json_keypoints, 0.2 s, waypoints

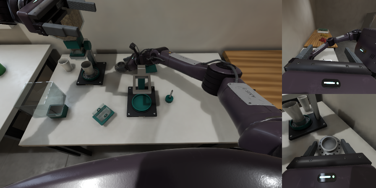R 714 26 29, 42 73 -53, 87 -50 0, 80. L 474 89 425, -25 -97 -7, -97 25 0, 110. Base. Camera 126 -8 588, 53 -8 -84, -14 -99 0
{"right": {"points": [662.8, -62.1, 92.6, 670.4, 51.1, 29.1, 756.8, 1.0, 28.7]}, "left": {"points": [504.2, 204.6, 433.4, 411.3, 105.0, 425.2, 537.2, 72.4, 425.2]}, "base": [0.0, 0.0, 0.000]}

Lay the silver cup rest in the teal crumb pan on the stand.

{"right": {"points": [664.4, -58.9, 87.3, 672.3, 54.2, 23.8, 758.6, 3.9, 23.5]}, "left": {"points": [504.0, 204.5, 433.7, 411.1, 104.9, 425.3, 536.9, 72.3, 425.4]}, "base": [0.0, 0.1, 0.000]}
